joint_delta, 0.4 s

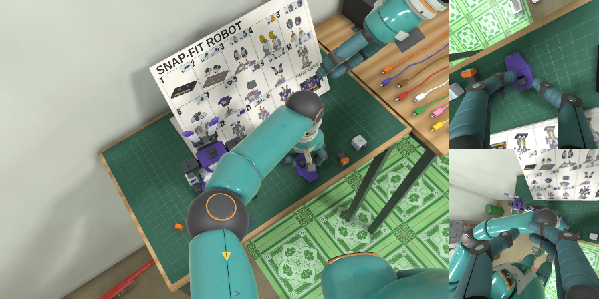R joints 81 83 -31 115 -65 76 -38, 424 -167 410, 31 58 -76, 22 -82 -53, 14, tips 0 -16 145, 12 15 146, -12 16 146. L joints 99 1 -90 52 -82 72 133, 451 -159 39, -2 -4 -100, 46 89 -4, 26, tips 0 22 146, 12 -21 146, -12 -22 146. Torso joints 477. Base. Camera 142 137 898, 46 -16 -88, -52 -84 -12

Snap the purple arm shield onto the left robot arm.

R500500500500500500500501t500500500i500500500m500500500 L507506504507504507502499t500500500i500500500m500500500
